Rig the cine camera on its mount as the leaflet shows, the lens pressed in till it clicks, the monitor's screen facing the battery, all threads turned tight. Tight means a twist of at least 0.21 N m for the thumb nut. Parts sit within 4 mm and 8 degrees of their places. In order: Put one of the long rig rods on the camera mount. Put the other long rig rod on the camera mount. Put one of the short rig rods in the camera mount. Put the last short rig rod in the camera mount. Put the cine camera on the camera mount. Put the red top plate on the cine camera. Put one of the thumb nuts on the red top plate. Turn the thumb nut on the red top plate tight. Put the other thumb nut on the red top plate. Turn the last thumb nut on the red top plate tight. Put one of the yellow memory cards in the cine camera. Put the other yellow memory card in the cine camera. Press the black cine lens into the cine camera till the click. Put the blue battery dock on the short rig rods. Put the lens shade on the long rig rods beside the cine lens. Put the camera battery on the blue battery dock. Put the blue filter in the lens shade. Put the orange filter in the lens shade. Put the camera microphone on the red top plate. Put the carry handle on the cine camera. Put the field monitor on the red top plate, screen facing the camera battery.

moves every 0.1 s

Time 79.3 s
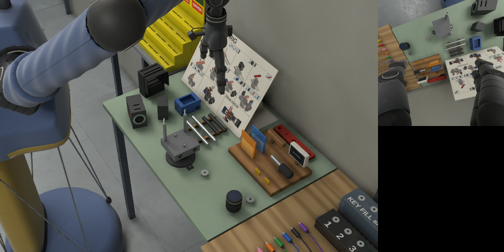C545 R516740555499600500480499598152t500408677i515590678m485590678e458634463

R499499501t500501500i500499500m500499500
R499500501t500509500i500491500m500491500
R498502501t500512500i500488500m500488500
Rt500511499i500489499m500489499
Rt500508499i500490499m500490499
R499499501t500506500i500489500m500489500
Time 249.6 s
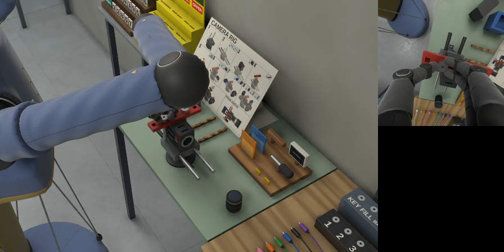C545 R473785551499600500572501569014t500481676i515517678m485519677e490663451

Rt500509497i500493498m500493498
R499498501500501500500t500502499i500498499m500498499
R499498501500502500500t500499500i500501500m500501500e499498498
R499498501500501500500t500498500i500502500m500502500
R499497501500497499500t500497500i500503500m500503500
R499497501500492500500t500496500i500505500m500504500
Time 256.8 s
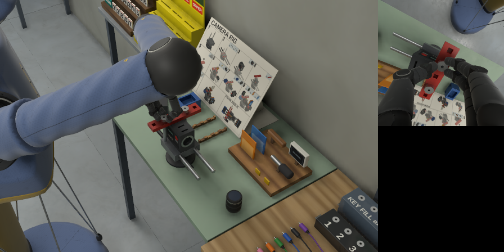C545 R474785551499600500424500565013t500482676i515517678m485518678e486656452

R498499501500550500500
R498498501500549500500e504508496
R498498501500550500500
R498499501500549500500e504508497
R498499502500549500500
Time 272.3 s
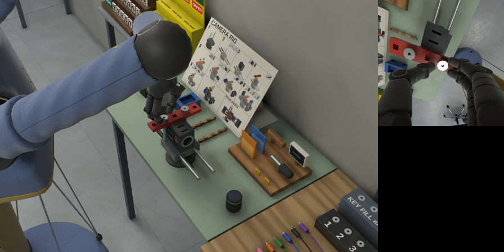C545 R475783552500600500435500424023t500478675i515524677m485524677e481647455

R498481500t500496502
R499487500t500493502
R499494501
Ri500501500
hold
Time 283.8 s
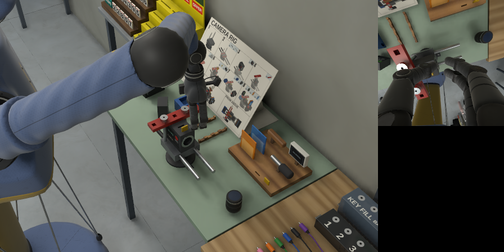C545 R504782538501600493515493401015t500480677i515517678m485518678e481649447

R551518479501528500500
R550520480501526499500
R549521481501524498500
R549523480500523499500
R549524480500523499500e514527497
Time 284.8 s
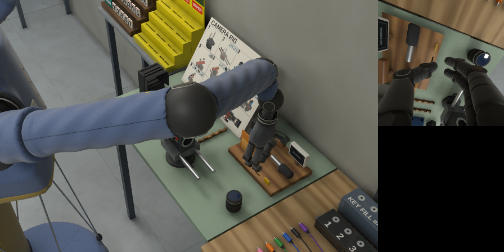C545 R555809516494600496428493431015t500480677i515517679m485518678e495678442

R521524492500521499500
R508513498500512499500
hold
R499498501
hold
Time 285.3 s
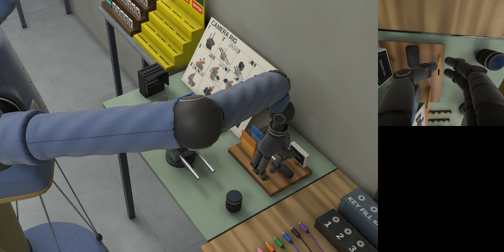C545 R561816514494600497416494447015t500480677i515517678m485518678e498685441

hold
R499499501
hold
R499499502
hold
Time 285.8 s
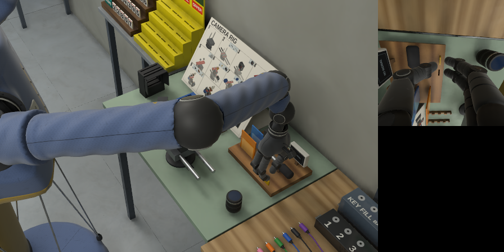C545 R561816514494600497416494446015t500480677i515517678m485518678e498685441

hold
hold
R499510501498499500500
R499521501498498501500e509522510
R499524502498498501500e509528505
R500517500e507524501
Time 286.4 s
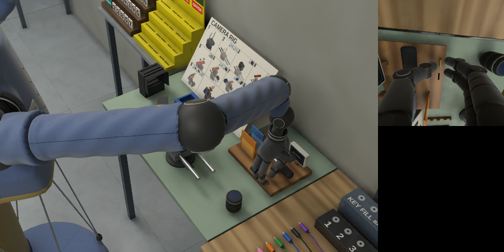C545 R561823514493600495417491445015t500480677i515517678m485518678e500691444

R499508500e504513502
hold
R498498502
hold
Rt500504500i500495500m500496500
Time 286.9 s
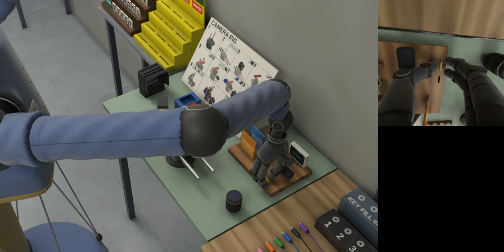C545 R561826514493600495417492445015t500480677i515517678m485518678e501693443

Rt500505500i500494500m500495500
Rt500505500i500494500m500495500
Rt500505500i500494499m500495500
Rt500505500i500494499m500495500
Rt500505500i500499500m500495500
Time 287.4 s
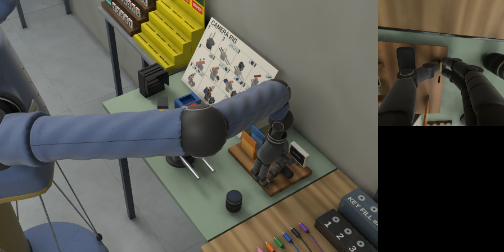C545 R561826514493600495417492445001t500487677i515511679m485511678e501694443

Rt500501500i500498500m500499500
Rt500505497i500495497m500497498
Rt500509496i500491496m500494497
Rt500508496
hold
hold
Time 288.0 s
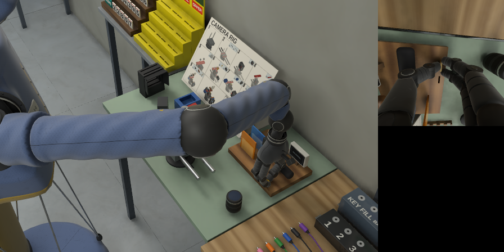C545 R561826514493600495417492445000t500488676i515510678m485510678e501694443

hold
hold
R499498500
hold
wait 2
R499490501
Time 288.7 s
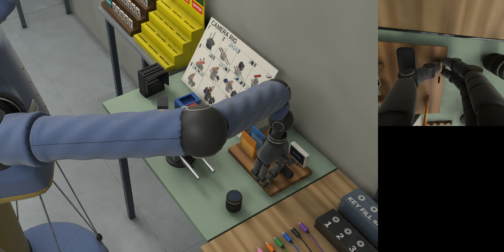C545 R561826514493600495417492445000t500488676i515510678m485510678e501693443

R497481501500498500500
R491471504500492500500
R483466508501484500500
R472462514501477500500
R463463517501474500500
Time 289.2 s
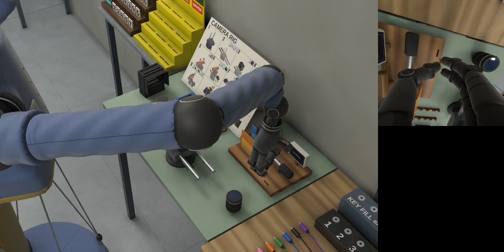C545 R555812517495600495430493429000t500488676i515509678m485510678e497683441

R458464519501474500500t500508496e488469499
R456465520501476500500t500509496i500492497m500493497
R455467521500478501500t500511496i500491497m500492497
R454468521500479501500t500511495i500490496
R454470522500480501500
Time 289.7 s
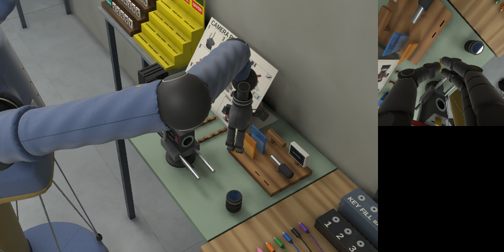C545 R533795527498600495466494406000t500489676i515509678m485510678e490667440

R453471522500480501500
R452474522500479501500e489477508
R451474523500478501500
R450477524500477501500
R449480525500475501500
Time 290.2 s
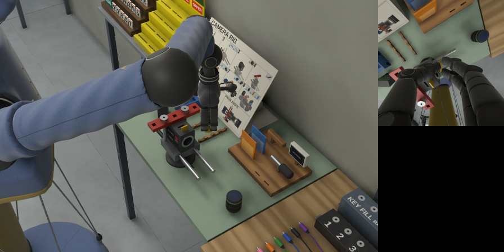C545 R509781538500600495504495400000t500489676i515509678m485510678e484655444

R450487524500471500500
R452496523499468500500e495486520
R464508517499472501500e500494519
R478516512500481501500
R490514505500490501500
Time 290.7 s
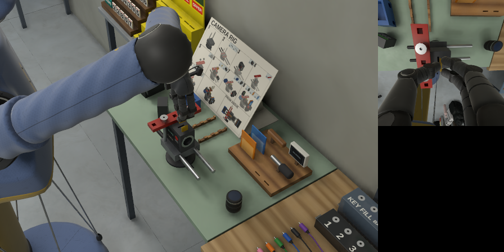C545 R489781548503600495549494413000t500489676i515509678m485510678e482649454

Rt500509496i500492496m500493497
Rt500507497i500493497m500495498
hold
hold
hold
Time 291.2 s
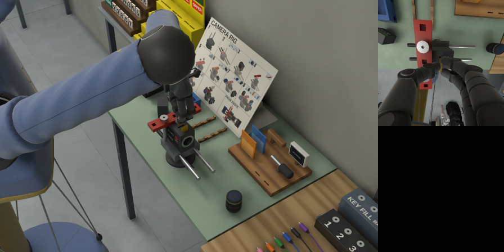C545 R488783548503600495552494415000t500488676i515509678m485510678e483650454

hold
R499500502
hold
hold
hold
R499502500501501501500
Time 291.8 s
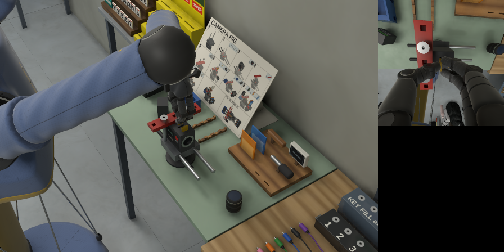C545 R488783549503600495552494415000t500488676i515509678m485510678e483650455

R500505501501503502500
R500506501
R499506501
hold
Rt500508497i500492497m500493497
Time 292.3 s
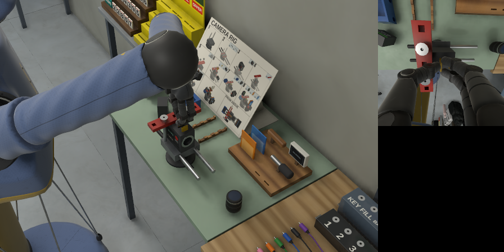C545 R489785549501600496549496413000t500489676i515509678m485510678e485652454

Rt500509496m500492497
Rt500511496i500491497
hold
R498497500i500491496
R498493501i500490496
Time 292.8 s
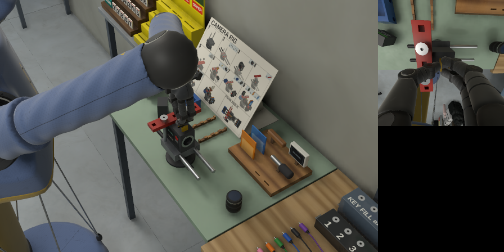C545 R489785548501600496549496413000t500489676i515509678m485510678e484652453

R499493501t500509496i500492496m500493497
Rt500507497i500493497m500494497
hold
hold
R498501501498499498500m500494498
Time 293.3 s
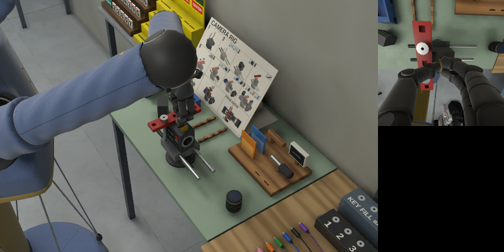C545 R489784548501600496549496413000t500489676i515509678m485510678e484652453

R497503501497499497500
R497504502497499497500
R498504501
hold
hold
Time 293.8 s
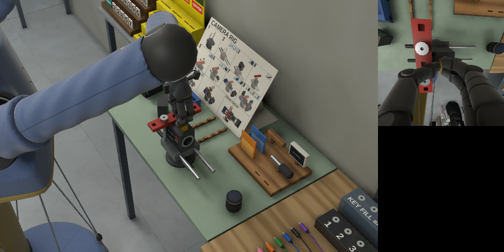C545 R488786548504600492550491414000t500489676i515509678m485511678e484651458

hold
R499499501
Rt500505498i500495498m500495498
R499500501t500502499i500498499m500498499
Rt500499500i500501500m500501500
Rt500498500i500502500m500502500
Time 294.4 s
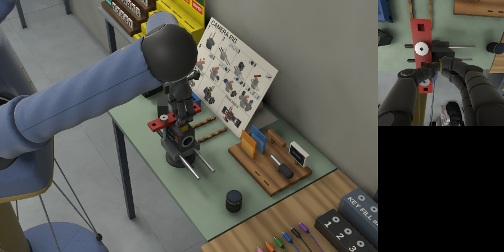C545 R488786549504600492550491414001t500488677i515510678m485511678e484651458

Rt500497500i500503500m500504500
hold
R499498501i500503500m500502500
R499492501t500499500
R499485501
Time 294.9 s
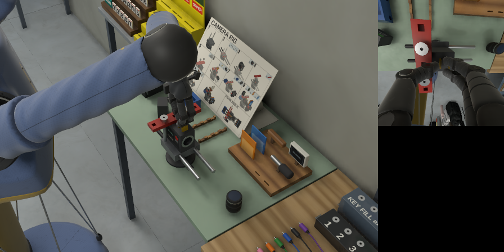C545 R488785549504600492550491414007t500485677i515514678m485515678e484651458

R498481501e492490495
R498482500e492490495
R499488501
R499495501
hold
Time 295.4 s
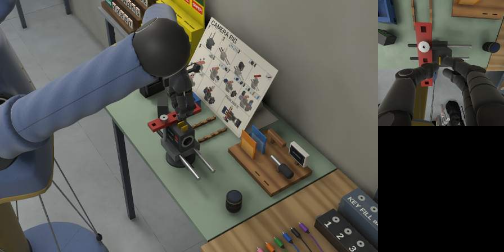C545 R488779549505600493550491414008t500484677i515515678m485515678e481647456

hold
hold
hold
hold
R498498500
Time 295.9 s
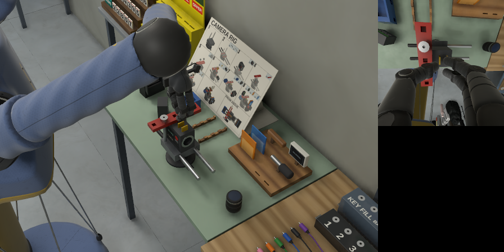C545 R488779548504600493550491414008t500484677i515515678m485515678e481647456

hold
hold
hold
R503495493501503494500t500496500i500504500m500504500
R509492484502506486500t500487500i500512500m500512500
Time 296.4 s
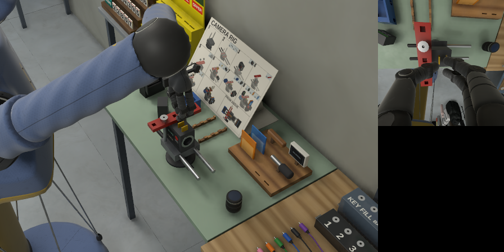C545 R489778547507599493549490413009t500483677i515515678m485515678e480646455

R517496471504509481500t500480500i500520500m500520500
R524504462505510478500t500476500i500524500m500524500e493498470
R529511457505509479500e497505468
R530515457505508481500e501511468
R529518458505507483500e505518468
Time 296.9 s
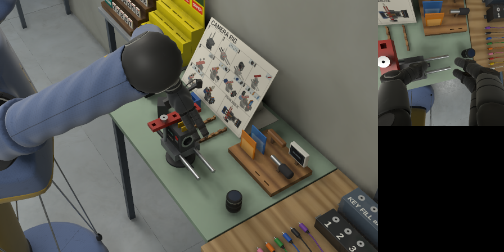C545 R502781528539592497530484406062t500457677i515541678m485541678e477646440

R529520458505507483500e507522468
R528522458506507483500e508527468
R528524458506506483500e509531468
R527526459506506483500
R526528461507506482500
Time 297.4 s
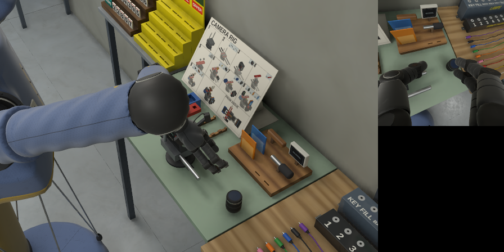C545 R518793507563577500515488402064t500456677i515542678m485542678e481659424

R525533463509506480500
R522536467509506480500
R515534476508505483500e518564481
R509529486506504487500e515558484
R503517494503502493500e508537490
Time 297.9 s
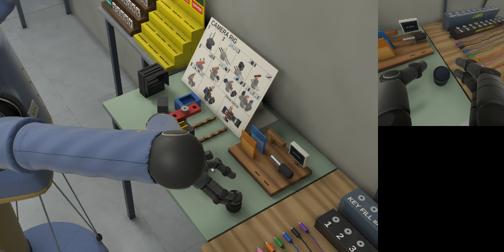C545 R529809492583556503503500400064t500456677i515542678m485543678e489685413

Re503516495
hold
R497499502
R498502501
R498509501500500499500e501522489
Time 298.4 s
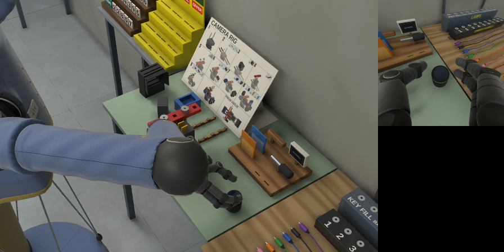C545 R529811491584554502503500400064t500456677i515542678m485543678e490689413

R498518502e504536487
R497524503e506537492
R497524503e507530498
R497519504e503524494
R497513503500500499500e499522489
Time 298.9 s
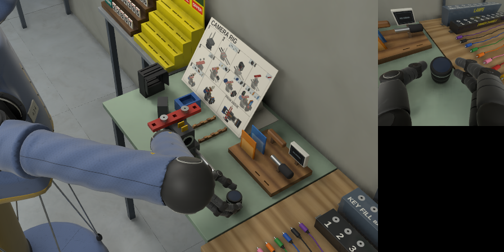C545 R530822491585553502502500400064t500456677i515542678m485543678e493704412

R496507502e497514489
Re498505494
hold
hold
hold
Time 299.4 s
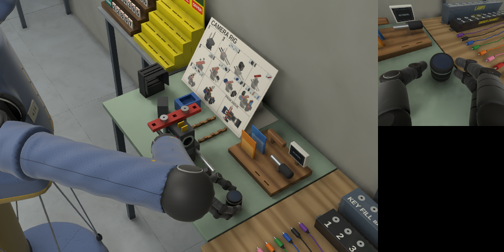C545 R529825491585553502503500400064t500456677i515542678m485543678e493707411

hold
R496498503
R496497504
hold
hold
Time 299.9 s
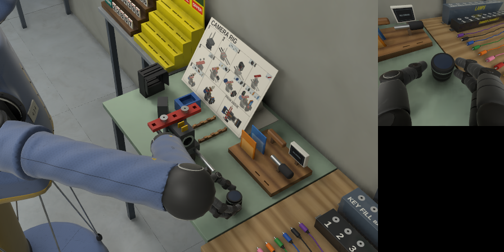C545 R529824492585553502503500400064t500456677i515542678m485543678e493707412

hold
Rt500505500i500495500m500495500
hold
Rt500505500i500495500m500495500
Rt500505500i500495500m500495500
Rt500506500i500495500m500495500
